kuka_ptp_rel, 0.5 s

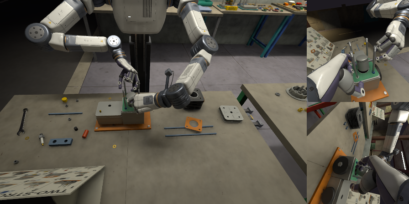R joints 56 45 -97 136 -4 -69 21, 431 -80 145, 66 -25 -71, 35 94 0, 51, tips 15 13 125, 24 80 126, 6 80 125, -10 40 66, -21 40 60. L joints 62 14 -69 54 114 -78 -50, 534 -18 135, -49 -17 -85, -7 99 -15, 35, tips 15 -12 111, 15 -81 112, 7 -44 74, -10 -40 66, -21 -39 59. Torso joints 730. Base. Camera 992 -19 626, -69 10 -72, 9 99 5

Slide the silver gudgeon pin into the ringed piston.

R: PTP_REL {A1 0.18, A2 -0.12, A3 0.23, A4 -0.79, A5 0.40, A6 0.70, A7 -0.10}
L: PTP_REL {A1 0.02, A2 -0.08, A3 -0.01, A4 -0.12, A5 0.00, A6 -0.02, A7 -0.03}
L: GRIP(35.2)
